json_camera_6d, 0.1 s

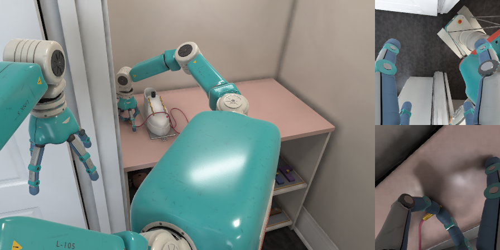R -267 -21 1342, -5 82 57, 89 -22 40, 0, tips 0 -6 111, 84 0 117, 0 7 111, -84 0 117. L -245 77 587, -4 82 57, 39 -51 77, 126, tips 0 73 123, 73 0 123, 0 -73 123, -73 0 123. Base. Camera 761, 5 -82 -57
{"right": {"position": [-0.267, -0.021, 1.342], "rotation": [-0.455, -0.524, 0.720, 0.889, -0.219, 0.403], "gripper": 0.000, "thumb": [0.000, -0.006, 0.111], "index": [0.084, 0.000, 0.117], "middle": [0.000, 0.007, 0.111], "ring": [-0.084, 0.000, 0.117]}, "left": {"position": [-0.245, 0.077, 0.587], "rotation": [-0.920, -0.251, 0.302, 0.391, -0.510, 0.766], "gripper": 0.126, "thumb": [0.000, 0.073, 0.123], "index": [0.073, 0.000, 0.123], "middle": [0.000, -0.073, 0.123], "ring": [-0.073, 0.000, 0.123]}, "base": [0.000, 0.000, 0.000]}

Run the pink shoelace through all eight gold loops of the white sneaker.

{"right": {"position": [-0.266, -0.021, 1.342], "rotation": [-0.457, -0.524, 0.719, 0.888, -0.220, 0.404], "gripper": 0.000, "thumb": [0.000, -0.003, 0.109], "index": [0.082, 0.000, 0.118], "middle": [0.000, 0.004, 0.109], "ring": [-0.082, 0.000, 0.119]}, "left": {"position": [-0.245, 0.077, 0.587], "rotation": [-0.920, -0.251, 0.302, 0.391, -0.510, 0.766], "gripper": 0.126, "thumb": [0.000, 0.073, 0.123], "index": [0.073, 0.000, 0.123], "middle": [0.000, -0.073, 0.123], "ring": [-0.073, 0.000, 0.123]}, "base": [0.000, 0.000, 0.000]}
